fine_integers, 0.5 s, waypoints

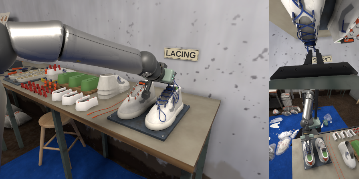R 683 -101 161, 87 0 -49, 0 100 0, 12. Base. Camera 69 -349 374, 77 52 -36, 56 -83 0
68300,-10140,16133,-35,20794,44,1238,0,0,0

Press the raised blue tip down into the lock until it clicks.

68561,-12411,16449,-33,20898,42,1239,-1,0,0
